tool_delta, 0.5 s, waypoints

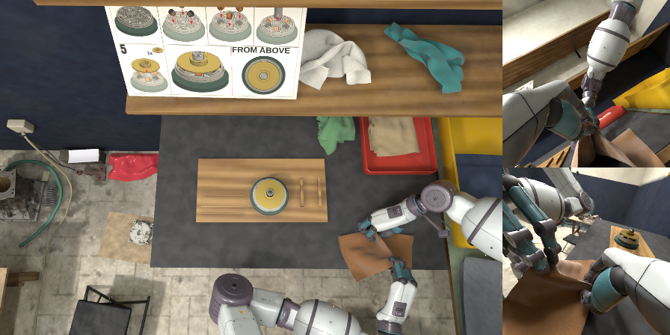R 413 1183 83, 0 94 -34, -100 0 0, 5, tips 23 50 148, 30 72 151, 6 79 152. L 437 1102 -5, 16 62 77, -13 79 -60, 0, tips 22 -47 154, 30 -64 155, 6 -60 154. Base. Camera 1209, 0 97 26, 100 0 0

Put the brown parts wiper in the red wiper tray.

R500505500500500502504t499494503i500503502m500500501 L500500500500500500501t502476491i499517493m501507496 B500500500
